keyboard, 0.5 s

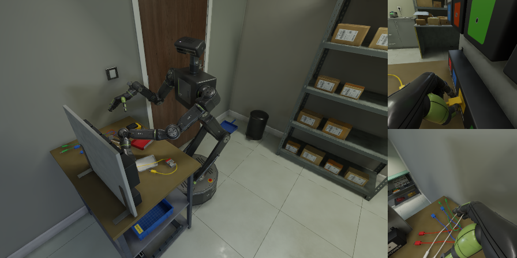R -520 703 1143, -8 63 -77, -99 1 11, 96, tips 15 -12 123, 21 106 124, 4 106 125, -13 107 122, -28 104 102. L -389 855 714, -34 78 -52, -81 3 59, 1, tips 16 -38 123, 17 -63 125, 7 -45 63, -10 -43 56, -22 -42 51. Base. Camera 909, 2 60 80, 100 -3 0

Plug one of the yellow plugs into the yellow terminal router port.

L> a1 r1 s1 x1 thumb -4 -1 -1 index 0 -2 1
